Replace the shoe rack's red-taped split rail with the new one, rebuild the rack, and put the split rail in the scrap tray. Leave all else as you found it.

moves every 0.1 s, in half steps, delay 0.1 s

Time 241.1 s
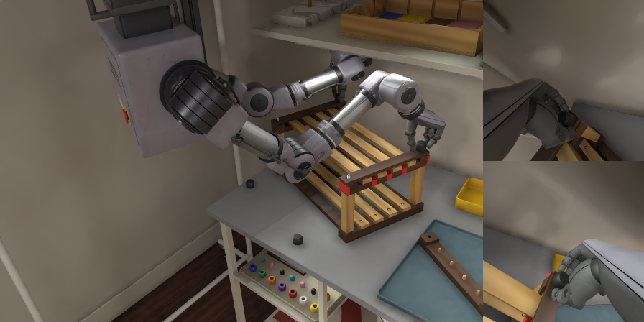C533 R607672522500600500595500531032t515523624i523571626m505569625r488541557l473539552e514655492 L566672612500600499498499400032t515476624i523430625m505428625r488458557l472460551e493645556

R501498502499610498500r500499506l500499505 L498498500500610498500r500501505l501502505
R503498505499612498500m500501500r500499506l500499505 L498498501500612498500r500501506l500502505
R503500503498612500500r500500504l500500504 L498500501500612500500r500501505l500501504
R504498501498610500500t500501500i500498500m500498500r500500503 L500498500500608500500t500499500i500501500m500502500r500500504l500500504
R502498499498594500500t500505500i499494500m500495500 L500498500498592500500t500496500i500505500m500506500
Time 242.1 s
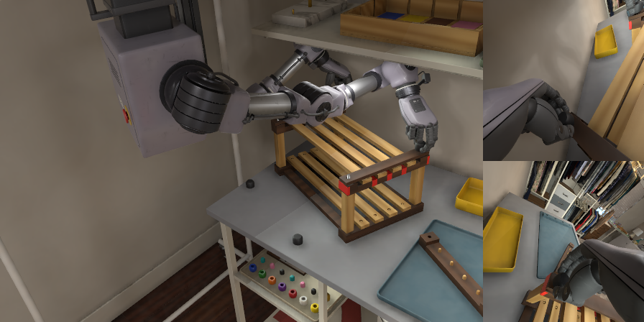C533 R608672523500600500530500405024t515527625i522565626m505567626r489540566l473538559e529625506 L565672612500600501400500503024t515472625i522433626m505433626r489460566l473463560e480655574

R500502502500468500500t502516495i499493497m500492497 L500500500500470502500t501484494i499510497m500511496
R498500501500438500500t501512496i500494498m500494498r500500497l500500497 L502500500500438500500i499509498r500500497l500500497
R496500499500412500500t501513496i499493498m500493498r500500497 L500500498500410500500t502483495i499509498m500511497r500500497l500500498
R496500499500398500500t500514496i499491498m500492498l500500498 L502500499500396500500l500500498
R496500499498392500500t500516496r500500497l500500498 L502500499502390500500r500500497l500500498
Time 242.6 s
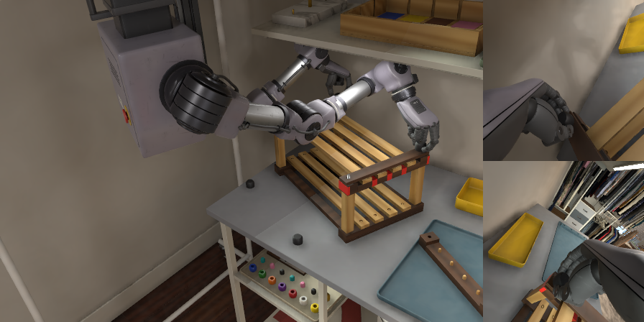C533 R608672523500600500565500424021t516529624i522565625m505566625r489540562l473538556e521640504 L565672612500600499407499464021t515471624i522436625m505434625r489460562l473463556e481657565

R496500499498390500500t500518495i499490498m500491497r500501497l500500498 L500500498501390502500t502482495m500510496r500500497l500500498
R498500500500390500500l500501498 L502500499501390502500
R498502500502388500500i499490497r500501497l500501498 L502500500502388500500r500499497l500499498
R499502498500388500500r500501498l500501498 L502500500502388500500
R499500498500392500500 L502500500500392502500
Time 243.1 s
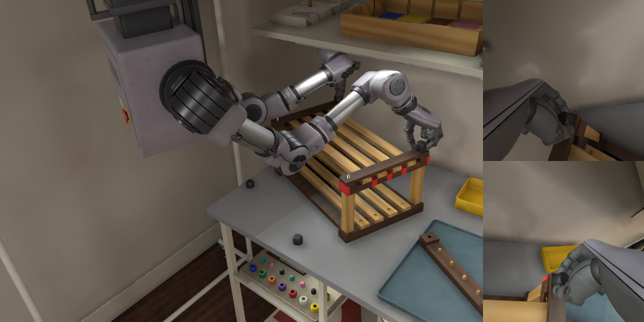C533 R607672523500600500599500514020t516529624i522564626m505566625r488541558l473539553e513654495 L566672612500600499481499402021t515472624i522436625m505435625r488460558l473462553e491648555

R498500500501408502500 L500500502500406502500r500499499l500499499
R498500500501426502500t500513496i499493498m500493498r500501499l500501499 L498500501502426500500t501486496i500506498m500507497
R498500500501452502500t500505499i500498499m500498499r500501500l500501500 L498500501502454500500t500495499i500502499m500503499
R500500500501478502500t500499500i500501500m500501500r500499500l500500501 L498500500500478500500t500501500i500499500m500499500r500501501l500501501
Rr500499501l500499501
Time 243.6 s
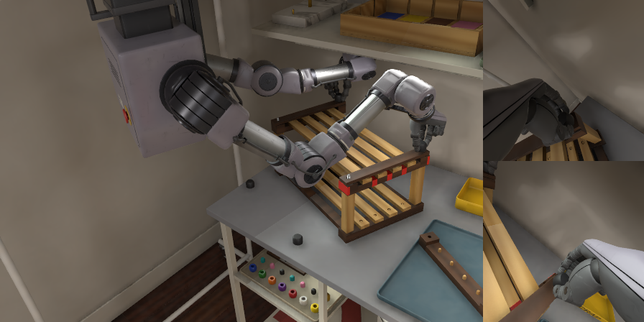C533 R607672522501600499563500578021t515529624i522564626m505566625r488543556l472540552e522655483 L566672613500600501553501415022t515472624i522436625m505434625r488458556l472461552e503627563

R500500500500504500500i500501500m500501500 L500500500498504500500t500501500i500499500
R500502500500532500500t500499500i500501500m500501500 L502502499498532500500i500499500m500499500
R500502500500562500500t500497500i500503500m500503500 L500502498500562500500t500503500i500497500m500497500
R498502501500586500500t500495500i501506500m500504500r500499502l500499502 L497502497500586500500t500504500i500496500m500495500
R500500502500604500500t500496500i500505500m500504500r500499505l500499504 L499500498500602500500t500503500i500496500m500497500r500500501
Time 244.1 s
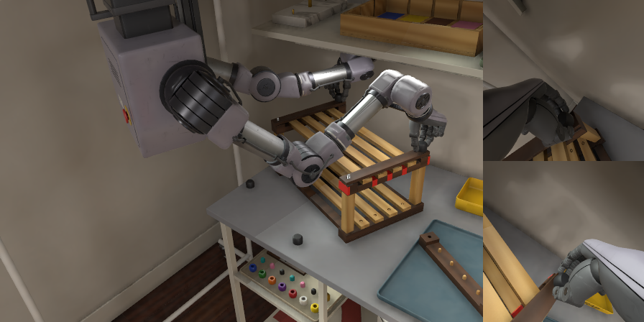C533 R607672523500600500577500564026t515526624i522566626m505569626r488542557l473539553e519656486 L566672612500600499535499406027t515474624i522434625m505432626r488459557l473462553e499635560

R501500502500612500500t500498500r500499506l500499505 L496498499502610500500r500501504l500500503
R503500503500612500500m500499500r500499506l500500504 L498498500502612499500r500501506l500501505
R503498503498612500500l500500503 L498500500500612498500i500499500r500501506
R501498502499612498500r500500503 L498498501500610500500r500500505l500500504
R501498502499612498500 L498498501500610500500
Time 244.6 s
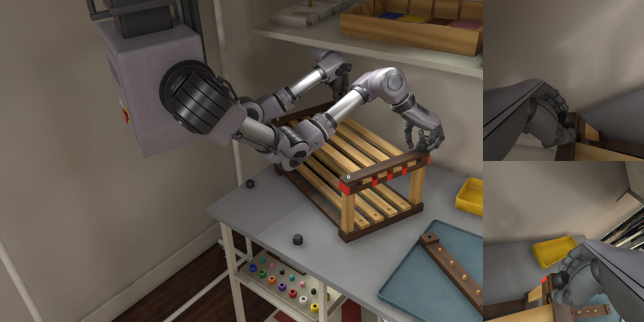C533 R607672523499600501596501472034t515522624i523571626m505571626r489540564l473538558e513650500 L566672612500600499441499419033t514477624i523430625m505429626r489460563l473463557e486654556

R501500502498606500500t500502500i500497500m500498500 L500498500500606500500t501498500i500501500m500502500
R504498501498594500500t500505500i499494500m500494500 L500498500498594500500t501495500i500505500m500506500
R502498499500574500500t500509500 L500498500498574500500t500491500i499508500
R500498498500542500500t500505500i499494500m500497500 L498500501498544500500t500496500i500504500m500506500
R499500498500514500500t499500500i500498500m500498499 L498500500t500501500i500502500m500501499
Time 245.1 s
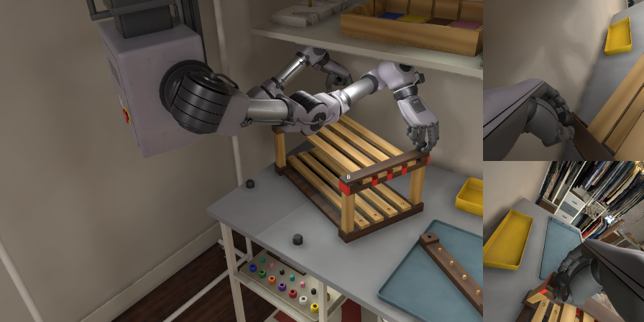C533 R608672523500600500538500408025t515527624i522567626m505567626r489540566l473538559e527629506 L565672612500600501400500494025t515473624i522434625m505433626r489460566l473462559e480656572

R499500498500502500500t501506498i500495499m500495498r500500499 Lt500494498i500503499m500505498
Rt501513496i499493497m500492497r500500497l500500497 Lt501486496i500506498m500507497r500500497l500500497
Rt502514496 Lt501480494i499509497m500510496
R500500500500496500500i499493498m500493498r500500497 L500500500500494500500t501482495r500500497
R501500502500472500500t501513497r500500497l500500498 L500500500500472500500r500500497l500500498
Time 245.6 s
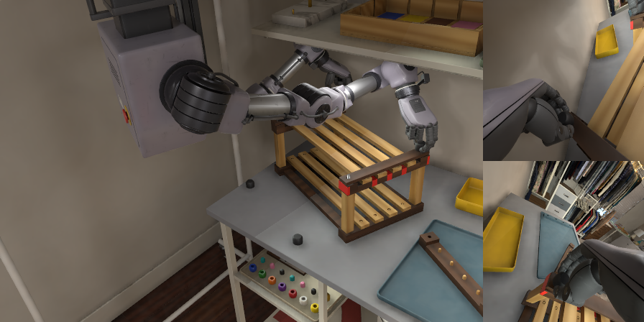C533 R608672523500600500532500405022t515528624i522565625m505565625r489540564l473538557e528626506 L565672612500600500400500501022t515472624i522435625m505434625r489460563l473462557e480655573

R500500502500442500500l500500498 L502500500500444500500l500500498
R498500501500416500500r500500497l500500498 L502500500500416500500t503482495r500500497l500500498
R496500499500400500500t501514496i499492498m500493497l500501498 L502500499500400500500
R496500499498392500500t501516496i499491498m500492497r500501497l500501498 L502500499500390500500r500499497l500499498
R496500499498390500500t501517494i499490497m500491496l500501498 L502500499501388502500
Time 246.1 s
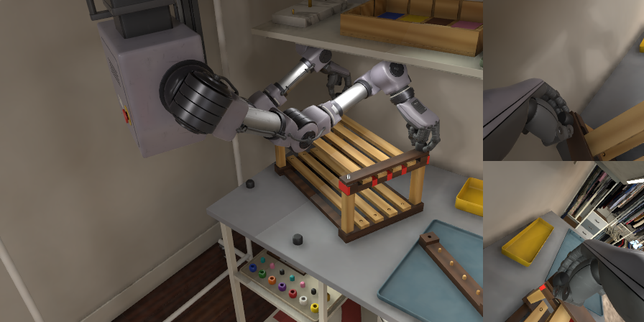C533 R607672523500600500578500438022t516528624i522565625m505565626r489540559l473538554e517644503 L566672612500600499415500447022t514472624i522435625m505434625r489460559l473462554e482656561

R498500500500390500500t501518494r500501498l500501498 L502500500501390502500
R499500498500388500500r500501498 L502500500501390502500r500499499l500499498
R499500498500388500500m500491497l500501499 L502500500502388500500
R498500500500392500500 L501500502502390500500
R498500500501406502500 L500500502501406502500r500499499l500499499
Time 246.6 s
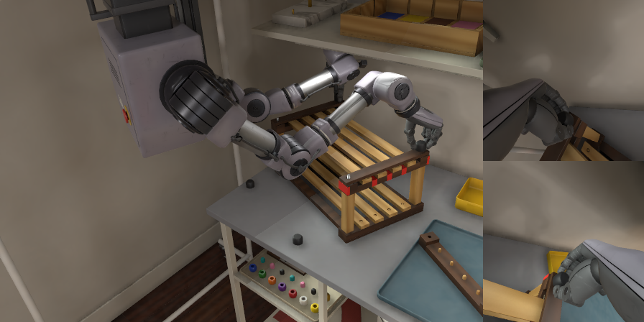C533 R607672523501600499594500534021t515529624i522565625m505565625r488542556l472540551e514656492 L566672612500600499501499400022t515472624i522435625m505434625r488458557l472461552e494644557

R500500500501426502500t501514496i499493498m500493497r500501500 L500500502500428502500t502487497i500506499m500507498
R500500500501454502500t500505499i500498499m500497499 L498500501500454500500t501495499i500502499m500503499
R500500500501480502500t500499500i500501500m500501500r500499500 L498500501500480500500t500501500i500499500m500499500r500501501l500501501
Rr500499500
R500500500500504500500t500499500i500501500m500501500 L500500500500504500500i500499500m500499500
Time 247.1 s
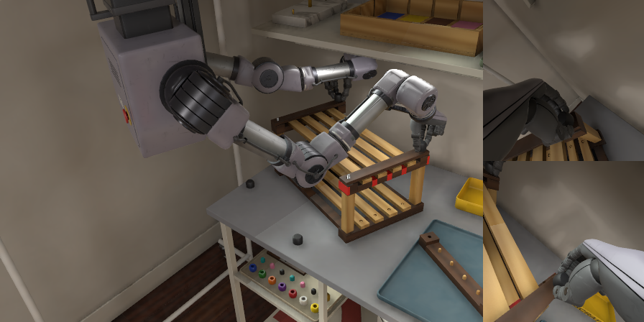C533 R607672523501600500561500579023t515528624i522566625m505566625r488543556l472540551e522655483 L566672613500600500555500416024t515473624i522435625m505434626r488458556l472460551e504626563

R500500500500530500500 L500502498500532500500t500501500i500499500m500499500
R500500502500560500500t500498500i500503500m500503500 L500502498500562500500t500503500i500497500m500497500
R498502501500588500500t500496500i500504500m500504500 L497502497500586500500i500497500m500497500
R500502502500604500500t500497500 L499500498500604500500
R501500502500610500500 L496500499500608500500r500500502l500500501
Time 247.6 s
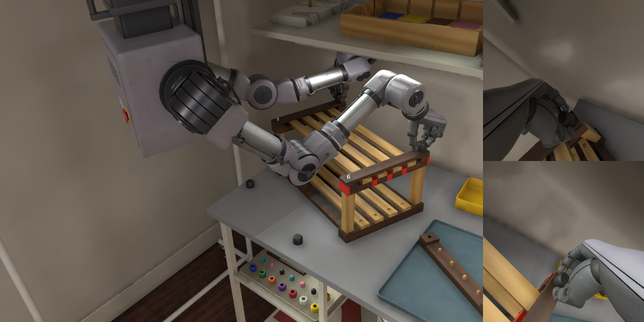C533 R607672523500600500587500549029t515525624i522569625m505570626r488542556l472540551e516656489 L566672612500600499518499402030t514476624i522431625m505430626r488459557l472461552e497640558

R501498502500610500500r500500501 L498500500500608498500r500501505l500501504
R501498504499610498500r500499505l500499504 L498498500500610498500r500501506l500502505
R501500502498612500500 L498498500500612500500i500499500r500501506l500501505
R504500501498610500500r500499506l500499505 L498498501500610500500l500500504
R506498501498608500500t500501500i500498500m500498500r500499506l500499505 L500498502500606498500t501498500i500501500m500503499r500500503l500500503
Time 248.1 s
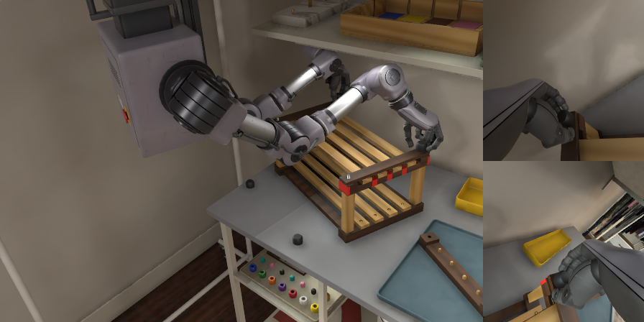C533 R607672523499600501588501453033t515523624i523571625m505571626r488541560l473539554e515648502 L565672612499600500426499433032t514477624i523430625m505429626r489460563l473462557e484655558

R502498500498592500500t500505500i500495500m500494500l500499504 L498500500500592500500t501495500i500504500m500506499
R502496499500576498500t500508500 L498500500498576500500i499508500m500505500
R500498498500546498500t500504500i500499500m500500499 L498498500496546499500t500496500i500504500m500499500
R499500498500520500500t500499500i500499500m500498499 L498500500498520501500t500499500i500504500
Rt501506498i500495499m500495498r500500499 Lt500497499i500501500m500503499
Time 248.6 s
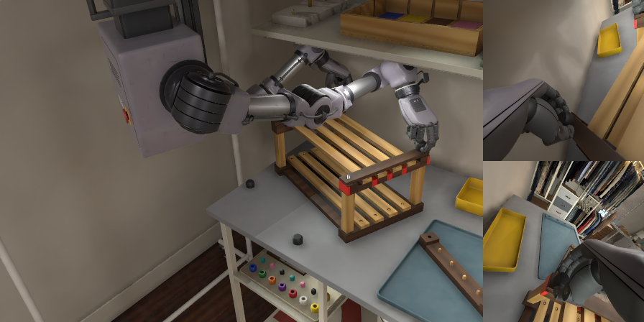C533 R608672523501600500532500405025t515527625i522567626m505568626r489540566l473538559e529626506 L565672612500600501400500501024t515473624i522434625m505433626r489460566l473462560e480656573

R500502500500496502500t501513497i499491498m500491498r500500497l500500497 L500500500498496500500t500491497i500505498m500507498r500500497l500500498
R500500502500468500500t502516496m500492498 L500500502498470500500i500504499
R500500502500438500500i499492498r500500497 L502500500500438502500t501489497i500505498m500506498r500500497l500500497
R496500499500414500500t501516495i499491497m500492497r500500497l500500498 L502500499500412502500t502488497i500505499m500507498r500500497
R498500500500396500500t501517495i499490497l500500498 L502498499502396500500t502486497i500506499m500508498r500500497l500500498
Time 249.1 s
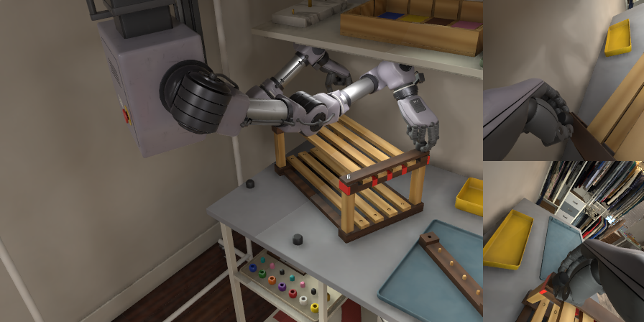C533 R608672523500600500550500413022t515529624i522566625m505565625r489540563l473538556e524634505 L565672612500600499402500482021t514471624i522436625m505433625r489460563l473462557e481656569

R496500499500390500500m500491497r500500497l500500498 L500498498502390500500t503484495i499507498r500500497l500500498
R496500499498390500500t502517495r500501497l500501498 L502500499502390500500m500509497r500500497l500500498
R496500499498388500500l500501498 L504500501501388502500i499509497m500510496l500500498
R498500500500390500500 L502498500501388502500r500499497l500499498
R500498500502390500500r500501498l500501498 L502498500502388500500
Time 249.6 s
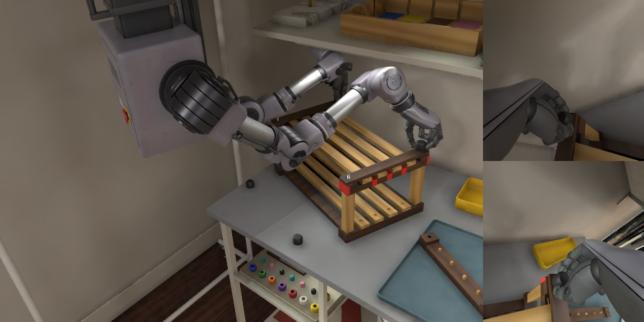C533 R607672523500600499600500494021t515529624i522566625m505565625r488541558l473539553e512653498 L566672612500600499461499408020t516470623i522435625m505434625r489460559l473462554e488651555

R498498500502392500500 L502498500502392500500
R498498500502406500500 L502498500500406502500t500485496r500499499l500499498
R498498500502424500500r500502499l500501499 L500496502500424500500
R498496500502456500500 L498494501502458500500
R499494498505484497500 L498492501
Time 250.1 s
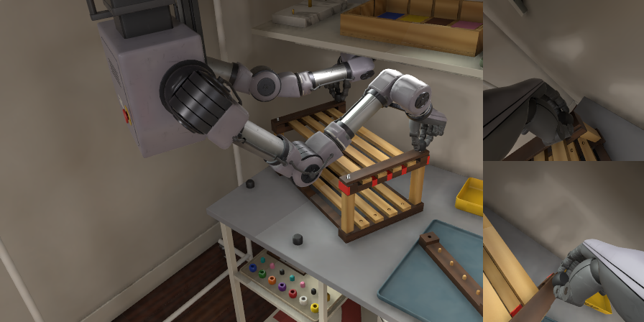C533 R607671523501600500568499573021t515529624i522566625m505564625r488542556l472540551e521655484 L566671612500600500547500412020t515470624i522436625m505434625r488458556l472461551e502630562

R498494500509498496500 L498494500501498502500
R499494498510502494500 L500494500503500503500
R500496498507502496500 L502496499
hold
hold
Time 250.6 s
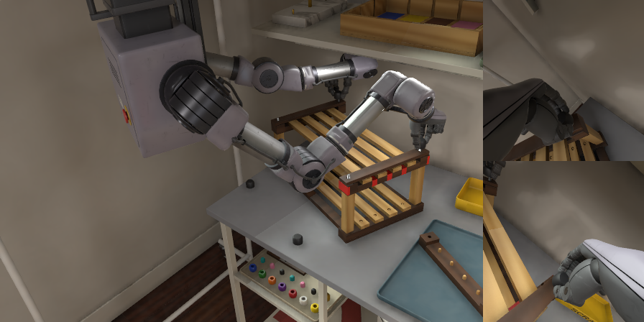C533 R607670522505600506563492578021t515529624i522566625m505564625r488543556l472540551e520657481 L566670613498600502553503415020t515470624i522436625m505434625r488458556l472461551e504626562

R500498500502500499500 L500498500504504501500
R500496500505500495500 L500498498505508503500
R499490498507500496500 L500494498509512506500
R497484495507500496500 L500488500515514508500
R496488481505500495500 L498486501515514506500
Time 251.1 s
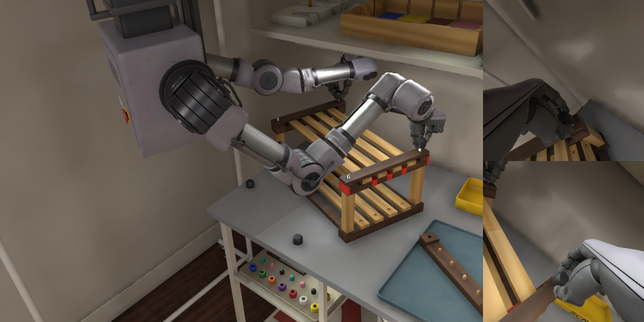C533 R607669522508599509562488577021t515529624i522566625m505564625r488543556l472540551e520658480 L566669612496600506548507413020t515470624i522436625m505434625r488458556l472461551e503628561

R493496459 L490488506514512503500
R487504433 L477496519511510496500
R484512416500500502500 L467504529508508492500
R483516422 L464508531506506491500
R489510442501500502500 L474504525504504493500
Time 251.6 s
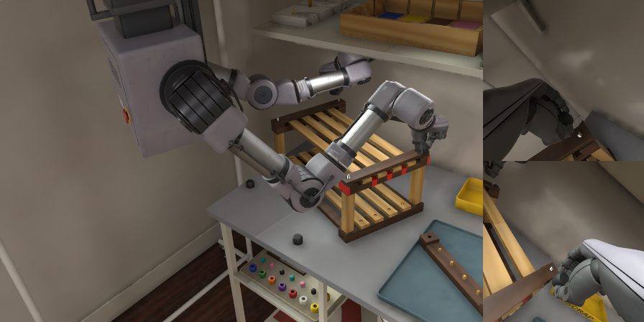C533 R604668510510599512562485577021t515529624i522566625m505564625r488543556l472540551e518663467 L562667617498598517539517409020t515470624i522436625m505434625r488458556l472461551e497639558

R495504468 L486502515
hold
L500500502
R500500500
hold
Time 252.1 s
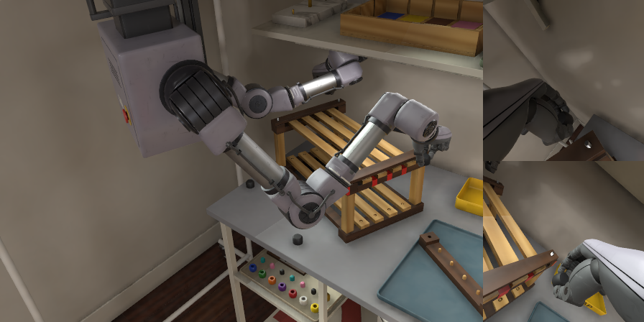C533 R602670502509599512562485577021t515529624i522566625m505564625r488543556l472540551e517665457 L558668620501598519538517409020t515470624i522436625m505434625r488458556l472461551e494644558

hold
L502500499
R502500499
Lt503485495i499507498r500499500l500499500
hold
hold
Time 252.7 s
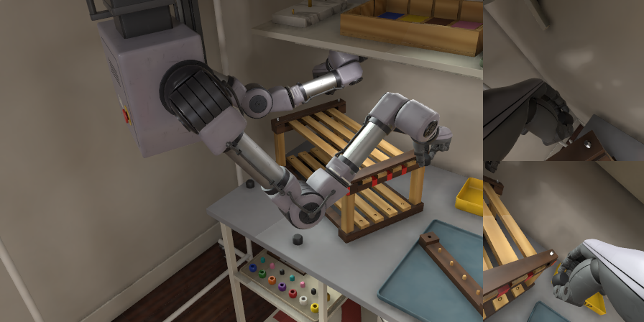C533 R603670501509599512562485577021t515529624i522566625m505564625r488543556l472540551e518665457 L558668620501598519538517409020t515470624i522436625m505434625r488458556l472460551e494644558

B496500500
B487500500
B474500500
Lt500485496 B461501501
B450501501
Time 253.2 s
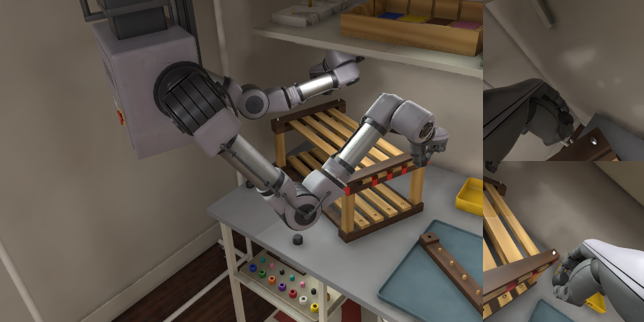C533 R598669499509599512562485577021t515529624i522566625m505564625r488543556l472540551e513665455 L554667618501598519538517409020t516470624i522436625m505434625r488457556l472460551e489644556

B443501501
L500500500500500498500 B438501501
B437501501
B439501501
B446501501
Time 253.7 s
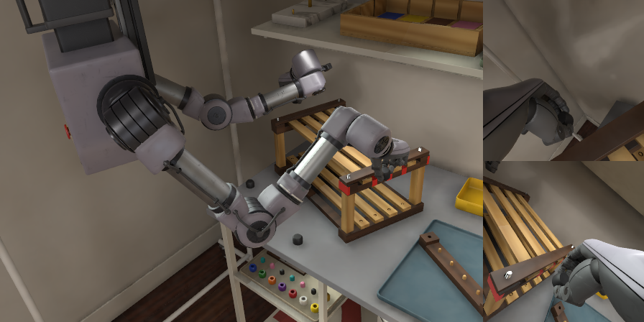C533 R570670488509599512562485577021t515529624i522566625m505564625r488543556l472540551e485665443 L525668606502598519538517409020t515470624i522436625m505434625r488457556l472460551e461644544

B453501501
B464501501
B478500500
hold
hold
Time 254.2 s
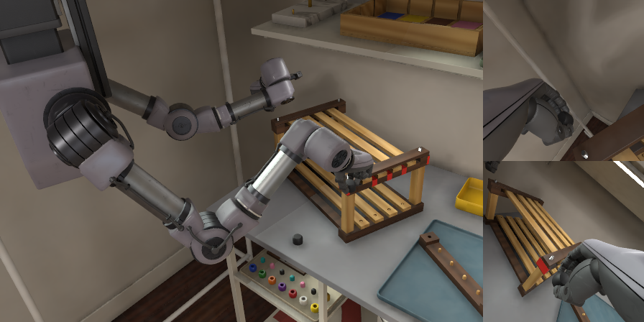C533 R549670479509599512562485577021t515529624i522566625m505564625r488543556l472540551e464665434 L504668598502598519539517409020t515470624i522436625m505434625r488457556l472460551e440644535

hold
hold
hold
hold
hold
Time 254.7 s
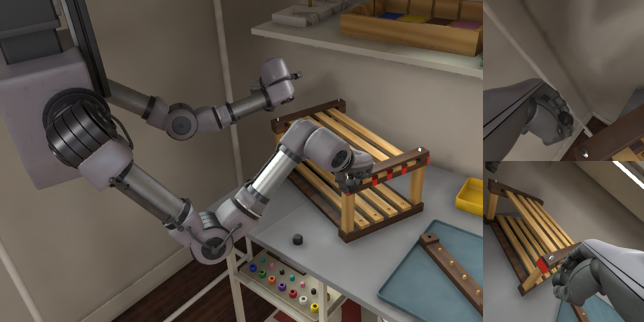C533 R550670479509599512562485577021t515529624i522566625m505564625r488543556l472540551e465665434 L505668598502598519539517409020t515470624i522436625m505434625r488457556l472460551e440644535

R507506496498500500500 L486508505498506500500
R512514493496502501500 L471518511494512501500
R513532491494504501500 L446532518489520502500
R510550492494504501500 L430540525485528501500
R503566495493504503500 L424552527485530501500
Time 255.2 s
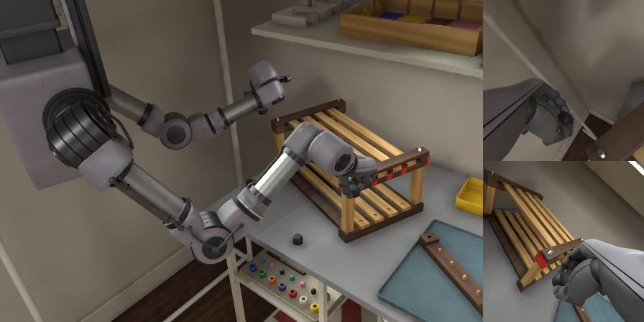C533 R552674477509599509563488577021t515529624i522566625m505564625r488543556l472540551e465665434 L497672600503599513528512405020t515470624i522436625m505434625r488457556l472460551e435651535

R500572500495502505500m500490496 L433556521485528501500
R500574502495502505500 L465566502489522502500
R498576500495504503500 L498578481493516504500
R498574500495504503500 L527586465495508505500
R498572500497502503500 L541588458497504503500
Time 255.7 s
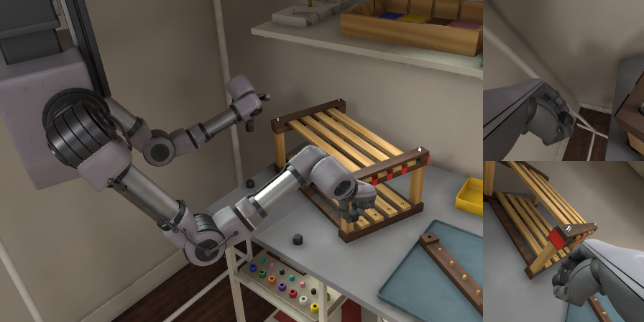C533 R551694477505600504566494575021t515529624i522566625m505564625r488543556l472540551e460667436 L487690600503600502507502400020t515470624i522436625m505434625r488457556l472460551e420664535

R498574501497502503500 L546590455499504504500
R496574499497504505500 L543590457500504502500
R498570500497502503500 L535582465498502501500
R502568500498502501500 L526576475498502501500
R500564500 L515566487
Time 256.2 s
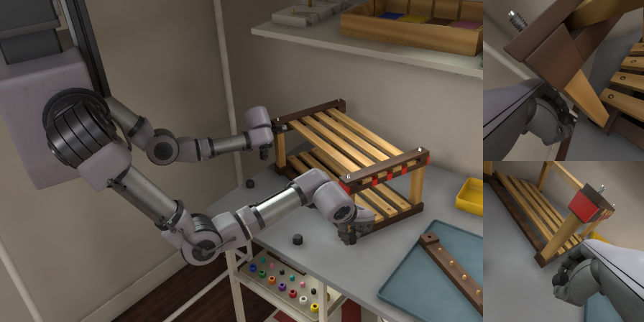C533 R551714477501600501567499574021t515529624i522566625m505564625r488543556l472540551e458668437 L498714590500600500505500400020t515470624i522436625m505434625r488457556l472460551e424661531

R500554502 L505556495
R498544501 L500542498
R500530500 L500528500
R500520500 L500516502
R500510500 L500508502
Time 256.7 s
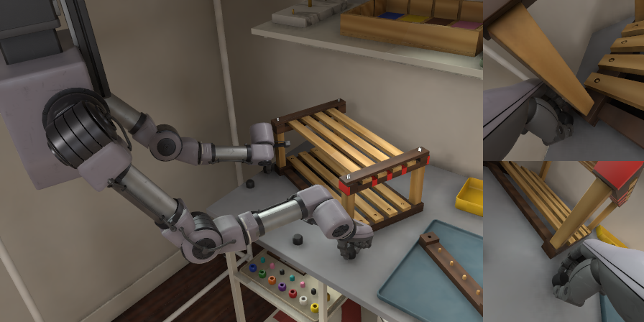C533 R551726477501600501568499574021t515529624i522566625m505564625r488543556l472540551e458668439 L499726589500600500504500400020t515470624i522436625m505434625r488457556l472460551e426659533

hold
hold
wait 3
R501500502
L502500500
hold
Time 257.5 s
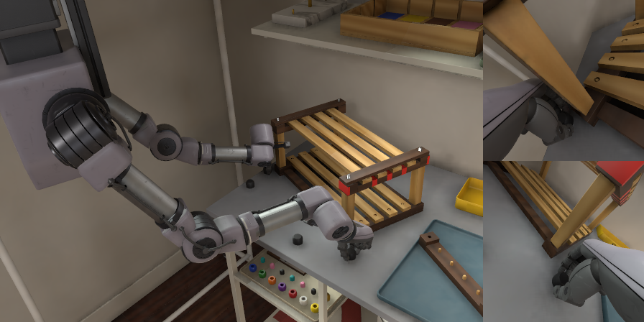C533 R551726477501600501568499573021t515529624i522566625m505564625r488543556l472540551e458668439 L499726589500600500504500400020t515470624i522436625m505434625r488457556l472460551e426659534

hold
hold
Rt501509498i500495499m500495498 Lt501492498i500504499m500505498
Rt501500500i500499500m500499500 Lt499500500i500501500m500501500
Rt500499500i500501500m500501500 Lt500501500i500499500m500499500
Li500499500
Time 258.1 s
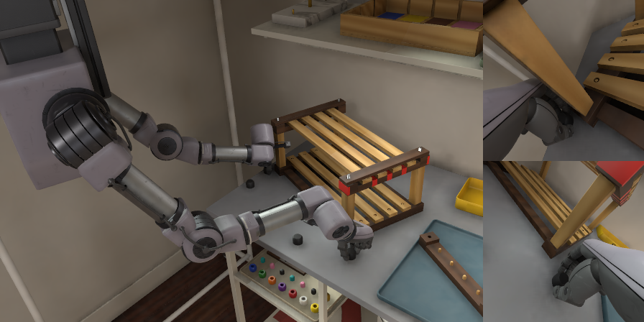C533 R551726477501600501568499573023t515527624i522566626m505565625r488543556l472540551e458668439 L499726589500600500504500400022t515472624i522436625m505434625r488457556l472460551e426659534

Rt499500500i500501500m500501500 Lt501500500i500499500m500499500
Rt500499500i500501500m500501500 Lt500501500i500498500m500499500
Rt500495500i500505500m500506500 Lt500505500i500495500m500495500
Rt500492500i501507500m500508500r500498504l500499504 Lt500508500i501493500m500493500r500502504l500501504
Rt500494500i500505500r500497506 Lt500506500m500495500r500503506l501502505
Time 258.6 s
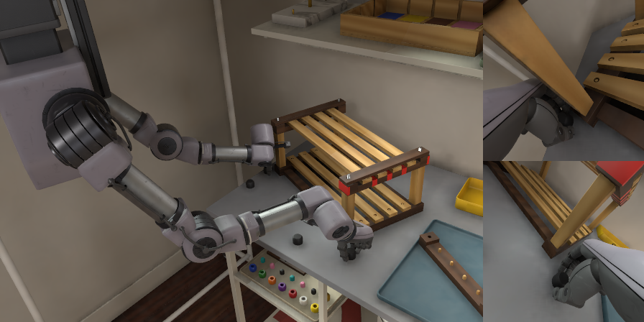C533 R551726477501600501568499573031t515524624i523570625m505569625r488543556l472540551e458668439 L499726589500600500504500400030t515475624i522431625m505430625r488457556l472460551e426659534

Rt500497500r500498507l500499504 Li500496500r500503507l501502506
Rr500499506l500499504 Lr500501506l500501504
Rr500499504l500499504 Ll500501503
Rr500499503l500499503
Rl500499502 Lr500500501l500500501
